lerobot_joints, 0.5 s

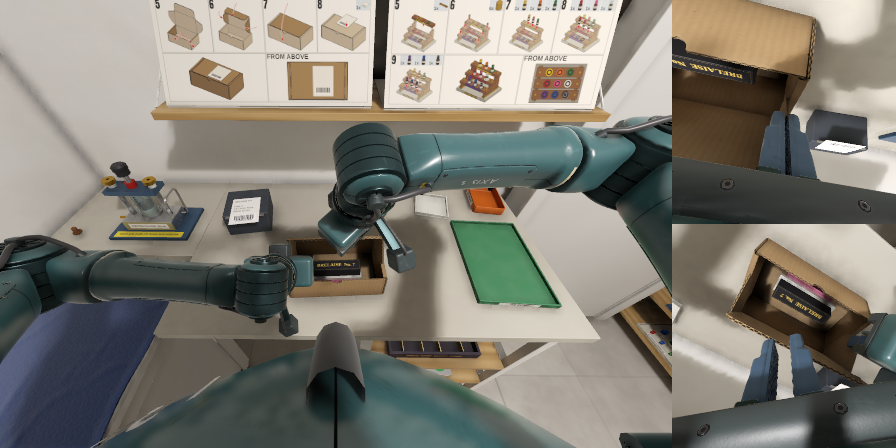R joints 90 22 -86 122 -110 97 53, 394 -32 216, 38 0 -92, -65 71 -27, 14. L joints 63 36 -93 131 -163 95 94, 418 96 108, 70 2 -71, -2 100 0, 2. Torso joints 451. Base. Head 0 46. Camera 109 0 541, 70 0 -72, 0 -100 0
{"right_j1.pos": 90.3, "right_j2.pos": 22.5, "right_j3.pos": -86.0, "right_j4.pos": 121.8, "right_j5.pos": -110.0, "right_j6.pos": 96.9, "right_j7.pos": 52.9, "right_grip.pos": 12, "left_j1.pos": 62.5, "left_j2.pos": 35.6, "left_j3.pos": -92.7, "left_j4.pos": 130.5, "left_j5.pos": -163.3, "left_j6.pos": 95.1, "left_j7.pos": 94.2, "left_grip.pos": 2, "t1.pos": 451.5, "forward.pos": 0.0, "left.pos": 0.0, "turn_left.pos": 0.0, "pan.pos": 0.0, "tilt.pos": 45.9}

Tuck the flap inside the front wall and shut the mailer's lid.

{"right_j1.pos": 90.0, "right_j2.pos": 22.7, "right_j3.pos": -86.3, "right_j4.pos": 121.9, "right_j5.pos": -110.6, "right_j6.pos": 96.6, "right_j7.pos": 53.0, "right_grip.pos": 13, "left_j1.pos": 62.7, "left_j2.pos": 35.5, "left_j3.pos": -92.3, "left_j4.pos": 131.2, "left_j5.pos": -162.4, "left_j6.pos": 95.8, "left_j7.pos": 94.3, "left_grip.pos": 39, "t1.pos": 451.2, "forward.pos": 0.1, "left.pos": 0.0, "turn_left.pos": 0.0, "pan.pos": -0.1, "tilt.pos": 45.9}
